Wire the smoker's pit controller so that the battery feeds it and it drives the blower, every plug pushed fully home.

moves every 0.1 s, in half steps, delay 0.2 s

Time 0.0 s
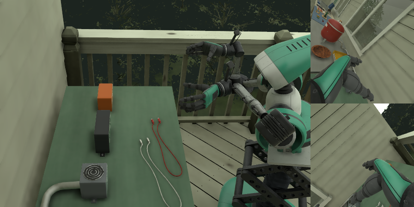C538 R562687595434509426425487565096t515488623i521606624m504606625r487607622l472604602e637763645 L539686511402511519519500598096t515512623i521394624m504394625r487393622l472396602e606671447

hold
Lm500502500
Li498500500m500519499r500511501l500502501
Li496500500m500544485r500542494l502524507
Li495500500m501554462r502563467l506554496
Lm502539457r503549448l507560468
Li498500500m502516471l504536455
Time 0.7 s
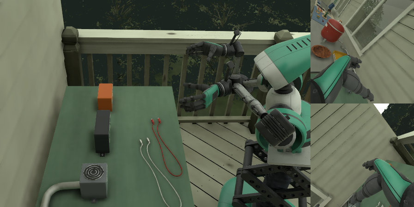C538 R562687595434509426425487565096t515488623i521606624m504606625r487607622l472604602e637763645 L539686511402511519519500598096t515512623i520394624m504408625r487402622l472398604e606671447

Lm501503489l501509466
Lm500501494r500500496l500499485
Lm500500495r500499495l501500495
Rt507504501i500503499m500501500 Ll501499498
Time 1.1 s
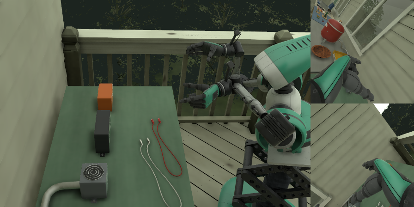C538 R562687595434509426425487565096t515488623i521606624m504606625r487607622l472604602e637763645 L539686511402511519519500598071t515512623i515395624m506457580r490461572l479463569e606671447

Rt537527501i501509496m500509499r500504499
Rt557557487i503525486m500522495r499513495l497504497
Rt548581466i505530479m500538483r497528485l494509493
Rt508585454i504527478m500534480r496530480l490516486
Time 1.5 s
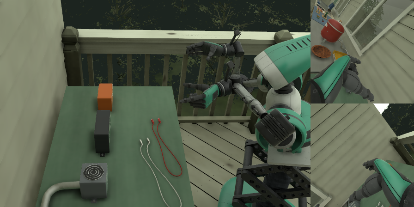C538 R562687595434509426425487565096t529496625i521609623m504609625r487608621l472604602e637763645 L539686511402511519519500598072t515512623i515394624m506456574r490460566l479461560e606671447

Rt484558465m501520484l491516485
Ri501505495m501508492r498509492l495507493
Rt489508497i499499501m500501499l498502497
Rt496494506i493475519m499479515r500489509l499498501
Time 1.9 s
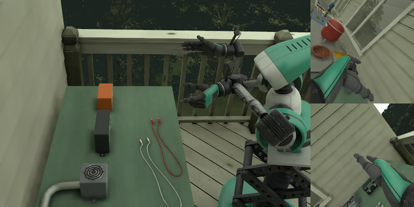C538 R562687595434509426425487565037t569593580i526640602m504650605r484640602l463618591e637763645 L539686511402511519519500598072t515512623i515394624m506456574r490460566l479461560e606671447

Rt492479512i490441527m499425519r502447521l502476513
Rt483465510i494421519m501400483r506409498l510438506
Rt471457499i498440505m503424454r507417457l515427475
Rt474465494i501469497m502470456r504456451l511451458
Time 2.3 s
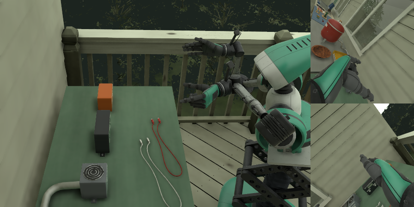C538 R562687595434509426425487565018t557597581i521625614m504636616r483634607l461616593e637763645 L539686511402511519519500598072t515512623i515394624m506456574r490460566l479461560e606671447

Rt483479494i500492498l508486468
Rt493492497i500498500l503499488
Rt496496498i500496499r500500495l501500495
Rt497497498i501494498l500500496
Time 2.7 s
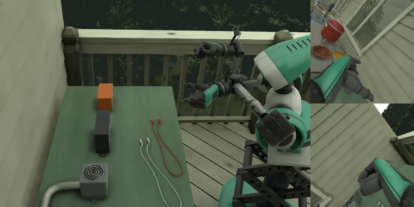C538 R563687595434509426425487565000t528550584i517553626m506544577r490540573l476538569e637763645 L539686511402511519519500598072t515512623i515394624m506456574r490460566l479461560e606671447

L498506500502502496500
L496514502503504492500
Ri500499500 L495524507506506485500
Ri500501500 L493534511510510479500e501506492
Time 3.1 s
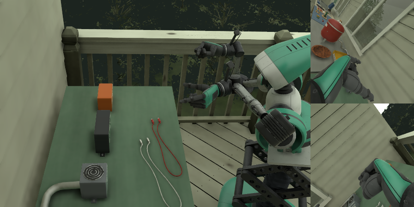C538 R562687595434509426425487565000t521544580i518547624m506544575r490540566l478538560e637763645 L539687511403512520520500598072t515512623i515394624m506456574r490460566l479461560e606671446

L491542513513512474500e503510490
R502498500 L494550519517514470500e500514486
Ri499502501 L499556526522518463500e500518482
Ri499502501 L506558534528522459500e500522480
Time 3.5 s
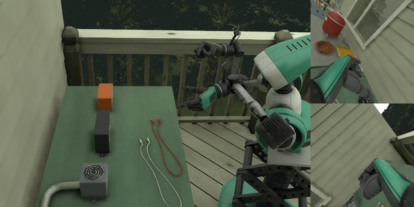C538 R562687595434509426425487565000t521544580i518546624m506544575r490540566l478538560e637763645 L537694513407525527525490596072t515512623i515394624m506456574r490460566l479461560e606673445

L513560541534526458500e500526478
L522558552539528455500e501528476
L531548563547530454500e501530476
L540534572555530454500e501536476
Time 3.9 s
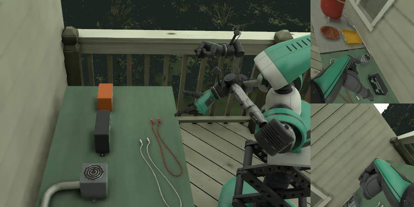C538 R562687595434509426425487565000t521544580i517547624m506544575r490540566l478538560e637763645 L539708521423543547533463587072t515512623i515394624m506456574r490460566l479461560e605677441

L547512577563530455500e501540474
L551486581571530456500e503542473
L551456577580528457500e505542473
L546426567586524458500e503548473
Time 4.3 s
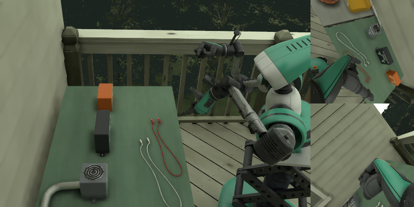C538 R563687595434510426425487565000t521544580i517547624m506544575r490540566l478538560e637763645 L548715535448543574530428563072t515512623i515394624m506456574r490460566l479461560e605684436

L534396553592516461500e503550475
L516372530598508463500e505554475
L494352501603502464500e507556475
L470346465605492464500e509556477
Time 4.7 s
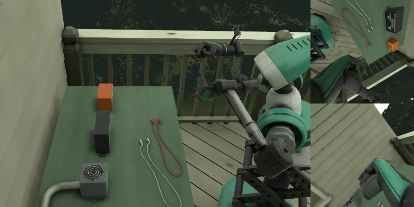C538 R563687595434509426425487565000t521544580i517547624m506544575r490540566l478538560e637763645 L560699553472496596502400497072t515512623i515394624m506456574r490460566l479461560e606693431

L446352428606482460500e510560479
L428366393604476458500e512560481
L416388363600470459500
L416420340594466455500
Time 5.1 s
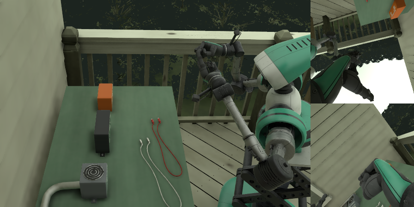C538 R563687595434509426425487565000t521544580i517547624m506544575r490540566l478538560e637763645 L553664546456442568478433429072t515512623i515394624m506456574r490460566l479461560e607703427

L416458326589464450500
L422500324582462442500
L427542333573464437500
L437576352565470434500
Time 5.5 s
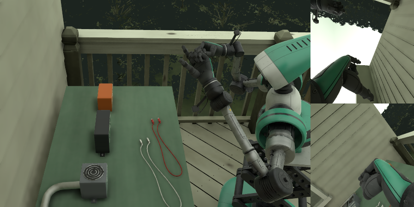C538 R562687595434510426425487565000t521544580i517547624m506544575r490540566l478538560e637763645 L532646512422438508488502401072t515512623i515394624m506456574r490460566l479461560e610716424

L452604377557476431500e512558501
L471624401550482428500e509556505
L488634427544490427500e509550507
L496652450546496422500e511548507
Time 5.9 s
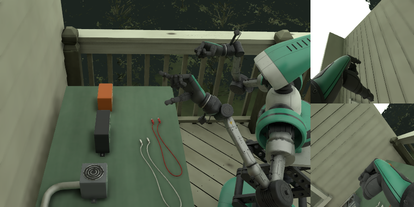C538 R563687595434510426425487565000t521544580i517547624m506544575r490540566l478538560e637763645 L516663478406489469523545414072t515512623i515394624m506456574r490460566l479461560e614728423

L497694470563500412500e513554511
L492718487578496409500e512558515
L496704502579488417500e510552517
L506674513570484428500
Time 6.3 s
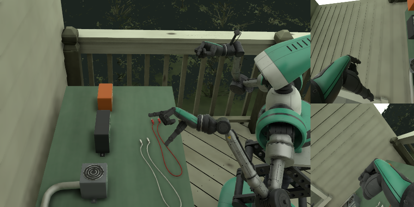C538 R563687595434509426425487565000t521544580i517547624m506544575r490540566l478538560e637763645 L515701467421555474556549433072t515512623i515394624m506456574r490460566l479461560e616741425

L517648522559484437500
L523626526550484442500
L525608525543484449500
L525588523535486456500e508528513
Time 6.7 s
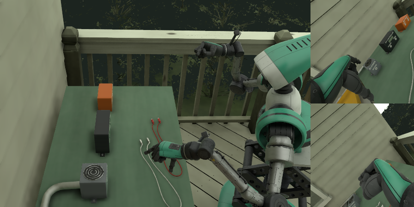C538 R562687595434510426425487565000t521544580i517547624m506544575r490540566l478538560e637763645 L517739469461592505584538461072t515512623i515394624m506456574r490460566l479461560e619751428

L522568520528488465500e504524514
L518550516519492474500e503516510
L513534513512494481500
L509518507507496489500
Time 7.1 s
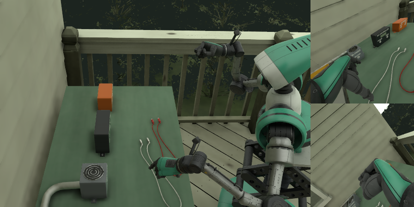C538 R562687595434510426425487565000t521544580i517547624m506544575r490540566l478538560e637763645 L524762476497594533597510480072t515512623i515394624m506456574r490460566l479461560e621757431

hold
hold
hold
hold
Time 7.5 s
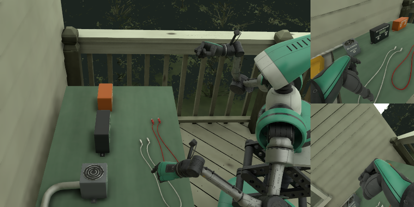C538 R562687595434510426425487565000t521544580i517547624m506544575r490540566l478538560e638763645 L527767478505592539599502483072t515512623i515394624m506456574r490460566l479461560e622758432

hold
L500498500
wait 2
R496512486506498501500 Lt500498501i500502501
R491526471513494505500 Lt500492502i500508502
R485540457519490508500 Lt500488501i500512501
R482550448523488509500 Lt500487500i500511500
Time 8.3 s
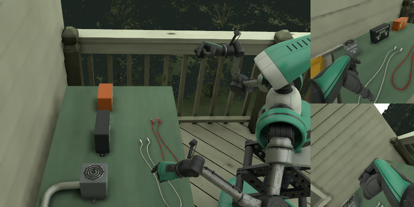C538 R562688594434511426425486565000t521544580i517547624m506544575r490540566l478538560e638763645 L527767478505592539599502483071t515512623i515395624m506456574r490460566l479461560e622758432

R479556438527486509500 Lt500491500i500507498
R478560434529486511500 Li500508489
R476562432529486511500 Lt500499497i501512482
R476564432529486511500 Lt500494492i501510485
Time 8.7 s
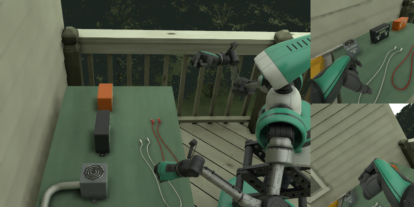C538 R558699583440520423421471554000t521544580i517547624m506544575r490540566l478538560e640767643 L527767478505592539599502483048t515496626i515410625m506456574r490460566l479461560e622758432

R478562434527486511500 Lt501489484i501510493
R479560436527486511500e490498497 Lt501490485i501510499
R478560434529486511500e483494496 Lt500490490i501511500
R478562434529486509500 Lt501490496i501505500
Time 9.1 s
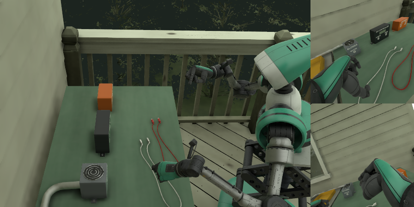C538 R553711570445532423419456539000t521544580i517547624m506544575r490540566l478538560e640769641 L527767478505592539599502483036t516491620i516423608m506456574r490460566l479461560e622758432

R478560432529484509500 L500498500t501490499i500503500
R478562432529484511500 Lt500496500i500503499l500500499
R476560432529486511500 Lt500495498i502510496m500500498r500500498l500500498
R476560432529486511500 Lt500500499i500501500m500500501r499500500l500501500
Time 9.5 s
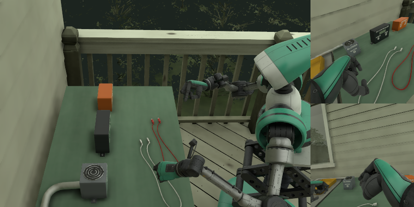C538 R547727554452547426419443516000t521544580i517547624m506544575r490540566l478538560e636768639 L527767478505592538599502483015t517476607i517434608m506457574r490460566l479461560e621758432

R478560432529486511500 Lt501497500m500500501r500500501
R478560434529486511500 Li499495502r500500501l500500501
R478560434529486511500
R478560432529486511500e458478468
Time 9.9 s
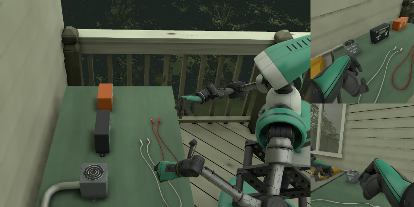C538 R542741539455560434423436494000t521544580i517547624m506544575r490540566l478538560e629766634 L526767478505592538599502483010t517473606i518437607m506457574r490460566l479461560e621758432

R478558434527486509500e458476466
R479554440525488509500e462478464
R482546448523490507500e468480463
R485538457519492506500
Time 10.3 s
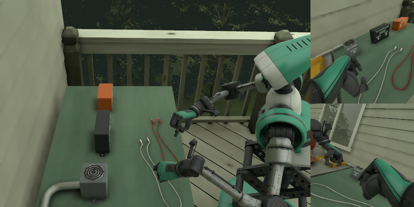C538 R536755525457570443430435471000t521544580i517547624m506544575r490540566l478538560e620762627 L526767478505592538599502483009t518470606i518435608m506457574r490460566l479461560e621758432

R490528467515494506500
R493520475511494505500
R496510486
hold
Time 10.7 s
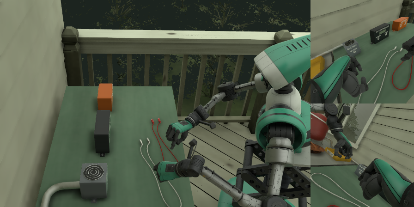C538 R533764516457576451435437458000t521544580i517547624m506544575r490540566l478538560e614759620 L526767478505592538599502483009t518470606i518435608m506457574r490460566l479461560e621758432

hold
hold
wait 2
B502497502
B505491505
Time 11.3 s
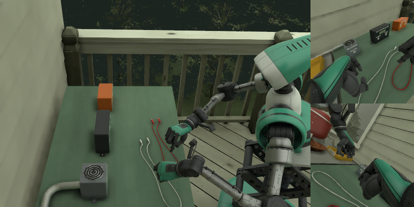C538 R532766514457577453437437455000t521544580i517547624m506544575r490540566l478538560e613758619 L526767478505592539599502483009t518470606i518435608m506457574r490460566l479461560e621758432

B508484509
R499500506500500500500 B511477513
B515471517
R500498502 B518466520
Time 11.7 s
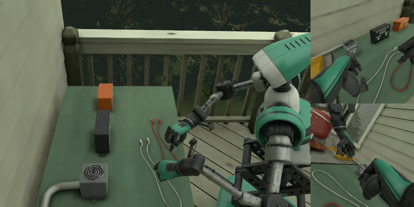C538 R532766516458577452438437454000t521544580i517547624m506544575r490540566l478538560e611758622 L527767480504592539599502485009t518470606i518435608m506457574r490460566l479461560e622758435

B521460523
B524455526
B527451529
B529447531
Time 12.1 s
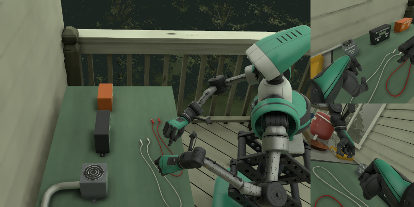C538 R530766525461577450441437449000t521544580i517547624m506544575r490540566l478538560e603758634 L528767488502592539600502492009t518470606i518435608m506457574r490460566l479461560e625758448

B530443533
B532441535
B533439536
B534438537
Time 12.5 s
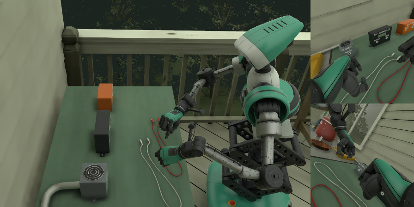C538 R527766537466577446446437444000t521544580i517547624m506544575r490540566l478538560e589758653 L528767501498592539600502501009t518470606i518435608m506457574r490460566l479461560e629758470

B534437537
B534437537
B534437536
B533439536
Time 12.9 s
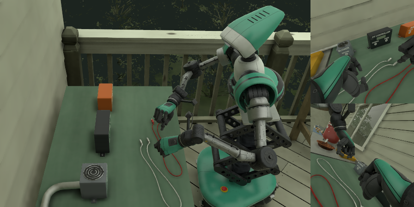C538 R522765549472577443452437439000t521544580i517547624m506544575r490540566l478538560e571758673 L526767513494592538599502511009t518470606i518435608m506457574r490460566l479461560e630758495

B532442535
B530445532
B528448530
B526451528
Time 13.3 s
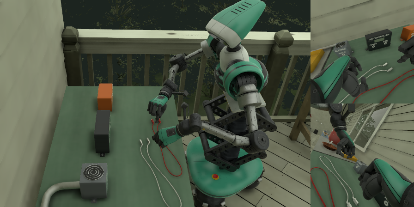C538 R514765564479577440459437434000t521544580i517547624m506544575r490540566l478538560e550758690 L523767529489592537597502523009t518470606i518435608m506457574r490460566l479461560e629758520

B523456526
B520461523
B517467519
B514473515
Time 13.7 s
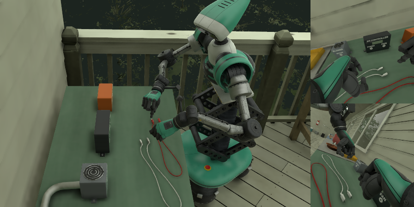C538 R509765573484577438464437431000t521544580i517547624m506544575r490540566l478538560e533758702 L520767538487592536595502530009t518470606i518435608m506457574r490460566l479461560e626758540

B511480512
B507486509
R502500498 B504492504
hold
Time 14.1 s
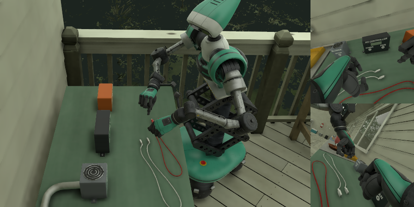C538 R504766578487577438468437429000t521544580i517547624m506544575r490540566l478538560e522758709 L518767544485592536594502535009t518470606i518435608m506457574r490460566l479461560e623758551

hold
hold
hold
hold
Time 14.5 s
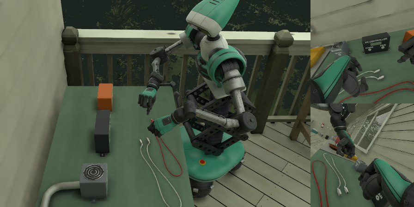C538 R504766578487577438468437429000t521544580i517547624m506544575r490540566l478538560e521758710 L517767545485592536593502535009t518470606i518435608m506457574r490460566l479461560e623758553

R501514492 L499516510
R502530482 L498534520
R501544474 L495550531
R501552470500502500500 L494560539500502500500
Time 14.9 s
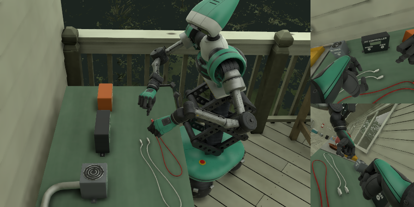C538 R504767578487577438468437429000t521544580i517547624m506544575r490540566l478538560e521758709 L517768546485592536594502535009t518470606i518435608m506457574r490460566l479461560e623759553

R500556466 L493564543
R500556468 L495562543
R501550472e521510469 L497556541
R501544476e513502472 L496546535
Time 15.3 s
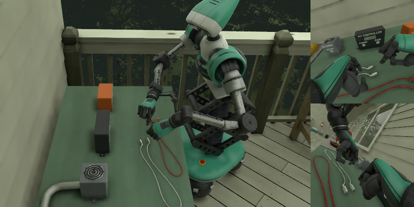C538 R504779570487577438468438429000t521544580i517547624m506544575r490540566l478538560e526763703 L516783554485592536594502535009t518470606i518435608m506457574r490460566l479461560e625764558

R502534480e509500477 L497536527500502500500
R500524484500502500500e510502483 L496526521
R499512492e507502489 L497512510
Re502500498 L500502504
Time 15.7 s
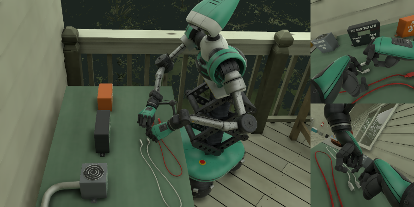C538 R504788565487577438468437429000t521544580i517547624m506544575r490540566l478538560e529764697 L516791561485592536594502534009t518470606i518435608m506457574r490460566l479461560e627767561

R500500502
hold
L500500500
hold
hold
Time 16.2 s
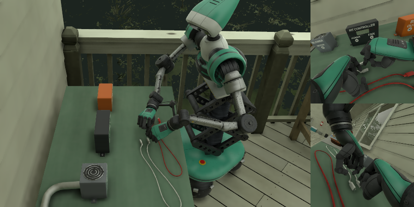C538 R504789564486577438467438429000t521544580i517547624m506544575r490540566l478538560e530764695 L515793562485592536594502534009t518470606i518435608m506457574r490460566l479461560e628768562

hold
L493512495
L485524490
L483530488
L485532488
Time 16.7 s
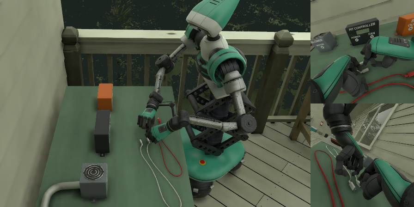C538 R504789564486577438467438429000t521544580i517547624m506544575r490540566l478538560e530764695 L514795561485592536594502534009t518470606i518435608m506457574r490460566l479461560e627768562

L487530491
L489524493
L494512497
hold
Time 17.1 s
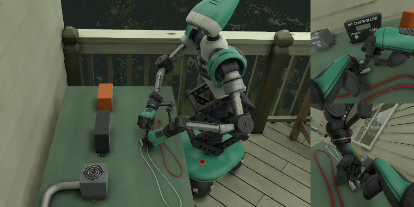C538 R503789564486577438467438429000t521544580i517547624m506544575r490540566l478538560e530764695 L511802559486592536594501534009t518470606i518435608m506457574r490460566l479461560e624769562

hold
hold
L500502498
L500504498500498502500
L500504498
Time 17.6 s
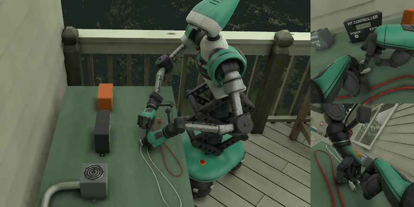C538 R504789564486577438467438429000t521544580i517547624m506544575r490540566l478538560e530764695 L510803559485592536594502534009t518470606i518435608m506457574r490460566l479461560e623770562

L498504498
L498506498
L498506498
L500500500
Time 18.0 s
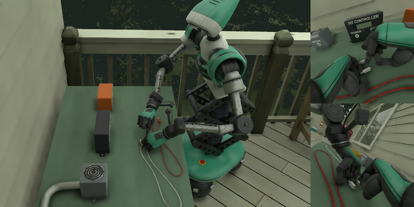C538 R504789564486577438467438429000t521544580i517547624m506544575r490540566l478538560e530764695 L510804558484592536594502535009t518470606i518435608m506457574r490460566l479461560e623770563

hold
Lt499500501
hold
hold
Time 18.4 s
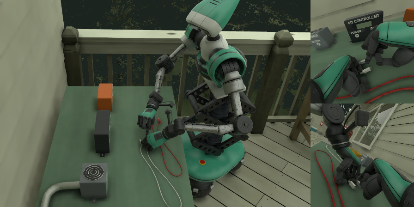C538 R504789564486577438467438429000t521544580i517547624m506544575r490540566l478538560e530764695 L510804558484592536594502535009t518470606i518435608m506457574r490460566l479461560e623770563

Lt499501500
L502498500
L504490504
L509478509502502500500
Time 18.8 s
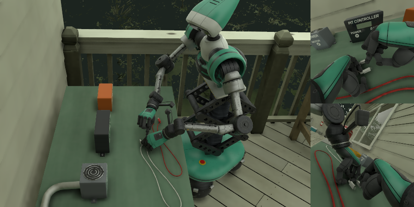C538 R504789564486577438467438429000t521544580i517547624m506544575r490540566l478538560e530764695 L510804558484592536594502535009t518470607i518435608m506457574r490460566l479461560e623770563

L511474509
L509476507500502498500
L507486505
L502494502500500500500
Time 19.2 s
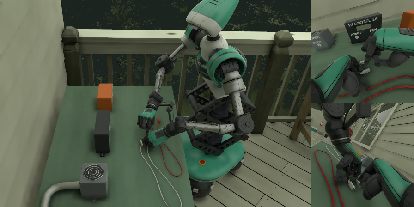C538 R504789564486577438467438429000t521544580i517547624m506544575r490540566l478538560e530764695 L512800560485592537594502534010t517471606i518435608m506457574r490460566l479461560e625769562

hold
L500500500
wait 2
R502500502
R504504504
